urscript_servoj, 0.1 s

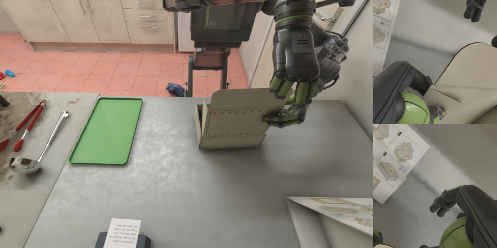R joints 107 -9 -85 35 73 -77 41, 654 60 317, 1 0 -100, 100 7 1, 55, tips 15 12 124, 24 82 126, 6 82 125, -10 40 66, -21 39 60. L joints 59 44 -56 94 77 -37 69, 595 85 190, 4 -89 -45, -99 -9 9, 1, tips 15 -35 123, 21 -51 124, 6 -51 125, -10 -43 56, -22 -41 51. Torso joints 379. Base. Camera 952 -154 588, -63 0 -77, -1 100 1
servoj([1.8745, -0.1540, -1.4758, 0.6052, 1.2821, -1.3411, 0.7092]) # right
rq_move(109) # right
set_thumb([0.015, 0.012, 0.124]) # right
set_index([0.024, 0.082, 0.126]) # right
set_middle([0.006, 0.082, 0.125]) # right
set_ring([-0.010, 0.040, 0.066]) # right
set_little([-0.021, 0.039, 0.060]) # right
servoj([1.0269, 0.7703, -0.9730, 1.6407, 1.3376, -0.6489, 1.1961]) # left
rq_move(252) # left
set_thumb([0.015, -0.035, 0.123]) # left
set_index([0.021, -0.051, 0.124]) # left
set_middle([0.006, -0.051, 0.125]) # left
set_ring([-0.010, -0.043, 0.056]) # left
set_little([-0.022, -0.041, 0.051]) # left
set_torso([0.379])
set_base([0.000, 0.000, 0.0000])

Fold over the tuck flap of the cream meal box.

servoj([1.8558, -0.1236, -1.4833, 0.6769, 1.2664, -1.3342, 0.7515]) # right
rq_move(111) # right
set_index([0.024, 0.081, 0.125]) # right
set_ring([-0.010, 0.040, 0.065]) # right
set_little([-0.022, 0.039, 0.060]) # right
servoj([1.0218, 0.7718, -0.9766, 1.6387, 1.3375, -0.6504, 1.1917]) # left
rq_move(255) # left
set_thumb([0.015, -0.066, 0.108]) # left
set_index([0.019, -0.034, 0.115]) # left
set_middle([0.004, -0.035, 0.115]) # left
set_ring([-0.010, -0.043, 0.055]) # left
set_little([-0.021, -0.041, 0.051]) # left
set_base([0.000, 0.000, 0.0002])
